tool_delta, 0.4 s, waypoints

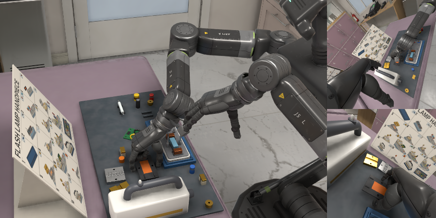R -25 927 950, 2 99 -11, -96 -1 -29, 42, tips 15 7 125, 15 86 125, 7 44 74, -10 40 67, -21 39 59. L 143 658 811, 0 100 0, 93 0 -36, 96, tips 15 12 123, 21 -106 124, 4 -106 125, -13 -107 122, -28 -104 102. Camera 950, 2 60 80, 100 -3 0

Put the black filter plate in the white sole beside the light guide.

R500500500500500500495t500504500i500495500m500500500r500500500l500500500 L500500500500500500500
